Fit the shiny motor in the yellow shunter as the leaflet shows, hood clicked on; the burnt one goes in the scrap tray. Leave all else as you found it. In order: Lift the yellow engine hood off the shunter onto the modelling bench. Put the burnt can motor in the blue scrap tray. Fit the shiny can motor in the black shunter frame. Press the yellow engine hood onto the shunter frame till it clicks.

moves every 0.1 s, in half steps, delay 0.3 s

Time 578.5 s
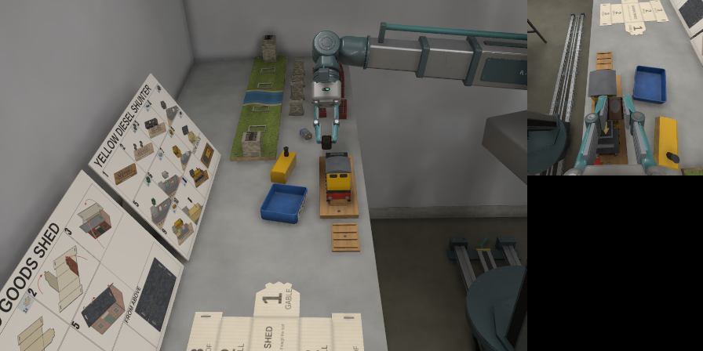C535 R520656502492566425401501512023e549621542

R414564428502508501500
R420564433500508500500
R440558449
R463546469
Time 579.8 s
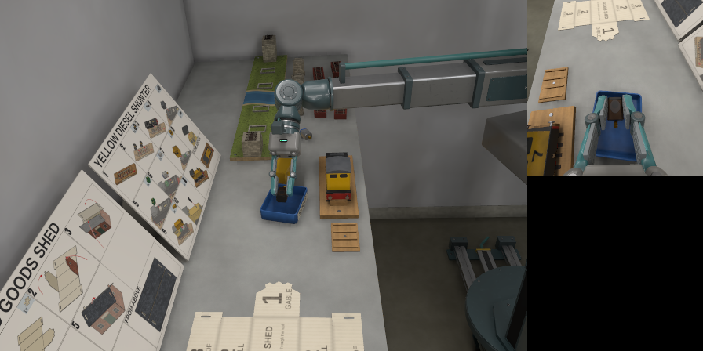C535 R495675481486566426402500518023e528638524

R499540502
R500530500500500500513
R500516500
hold
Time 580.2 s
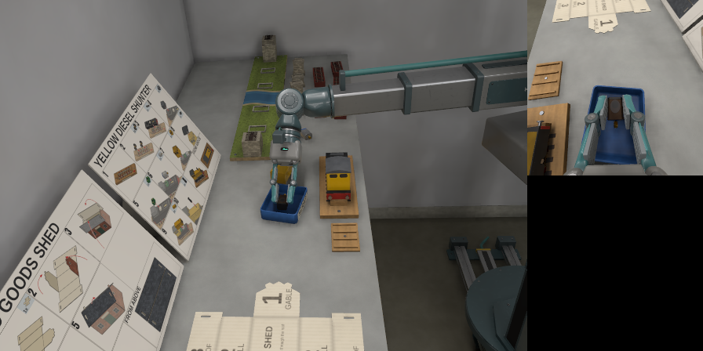C535 R495682481485566426402500519023e528644524

hold
hold
hold
R500478500
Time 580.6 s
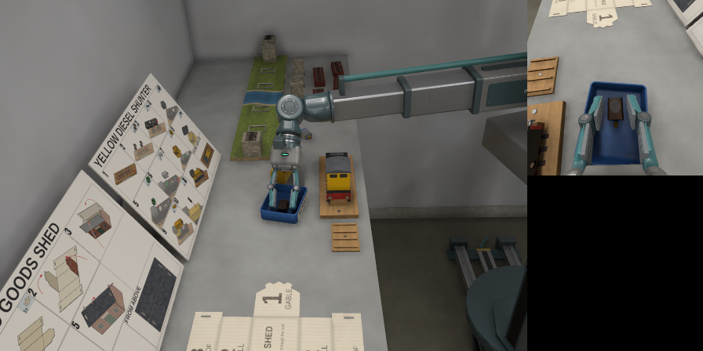C535 R495684481485566426402500519036e528646524

R502452501500498500500
R504422505503492500500
R505410514508482499500
R508430526516464499500
R512464538523448499500
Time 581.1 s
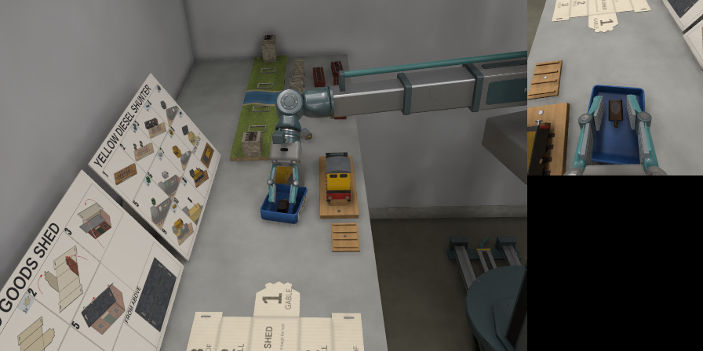C535 R495677481487566426402500518036e528640524

R515492548529438501500
R517504552529434504500
R517506552530434507500
R517506552529432508503
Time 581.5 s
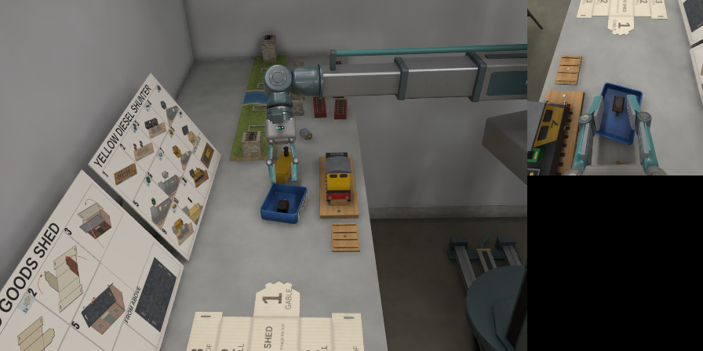C535 R497668487506575434400499491036e519627525

R514506552529432511503
R514506552527432514500
R514506552524434518500
R516504553522432518500
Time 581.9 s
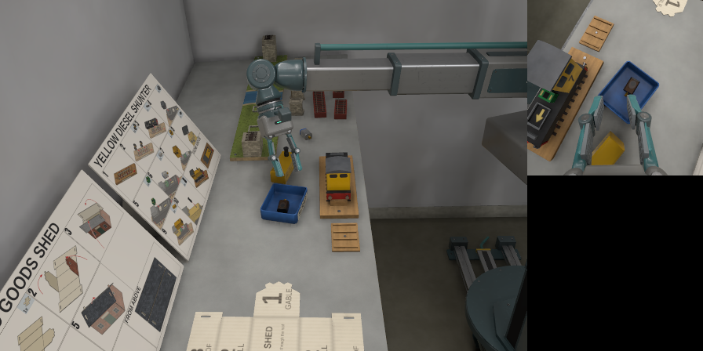C535 R500669497524586455413499451037e511623523

R515504555517432517500
R513504554513430517500
R513504554508428513500
R513504554505428511500
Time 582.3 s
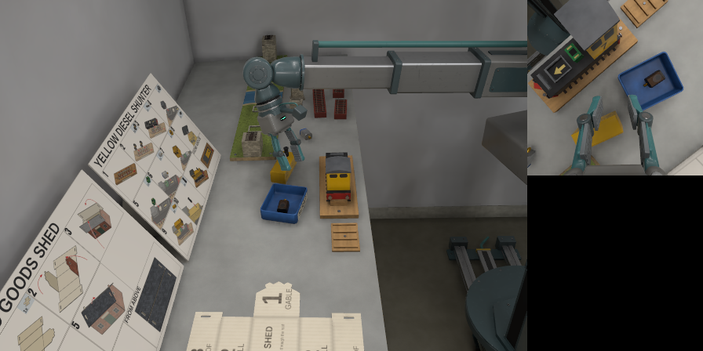C535 R503670506528593479440500420039e511620519

R515504555504428508500
R515506555503426507500
R515506555500426503500
R515504555500426500503
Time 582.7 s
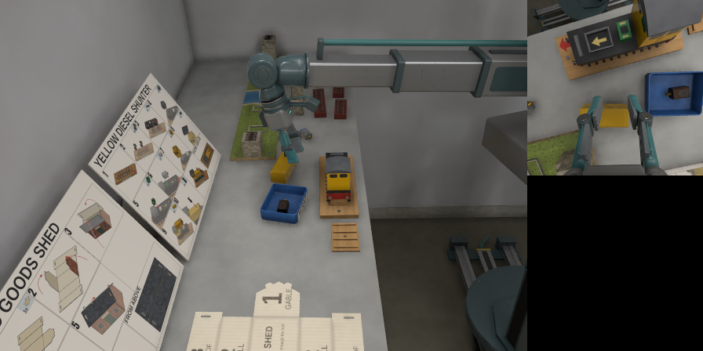C535 R505671516527596494480500402039e514619520

R515504555501428496500
R515504555503428492500
R513504554507428487500
R513504554510428483500
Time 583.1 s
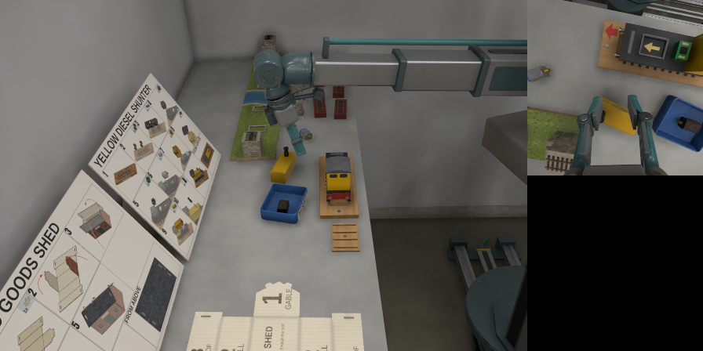C535 R508672526526596507525500403042e518620523

R514504552514430481500
R514504552518432481500
R514502552520432482500
R511502553523432485500
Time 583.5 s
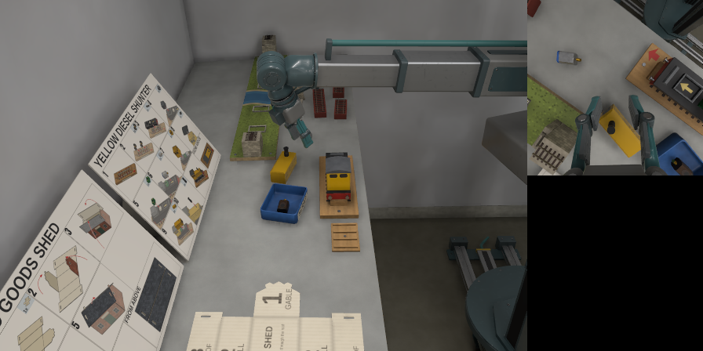C535 R510673535528593524564500423042e519622523

R511502553525432486500
R511502553525432489500
R511502553526432492500
R510502551526432494500
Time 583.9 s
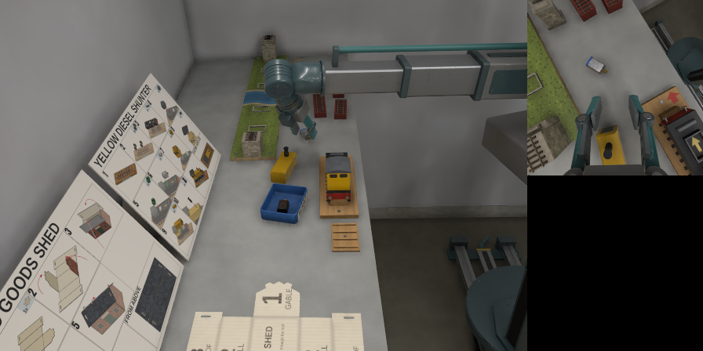C535 R512673545522586547590501456042e525626520

R510502551528432498500
R509502549529432501500
R510502547528434503500
R508506543525440503503
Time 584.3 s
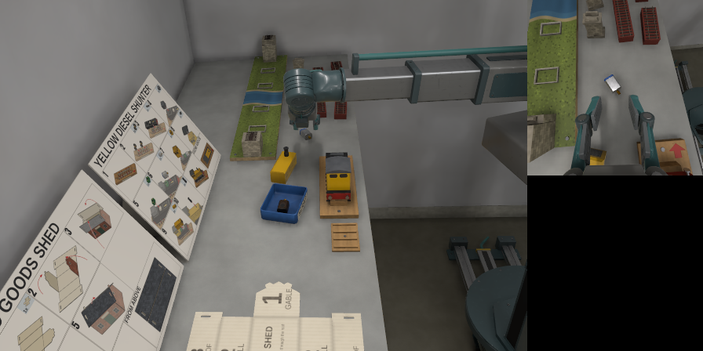C535 R514674554502576565600500497042e538632519

R505514534519454504503
R504522522512470504503
R502516511505484504500
hold
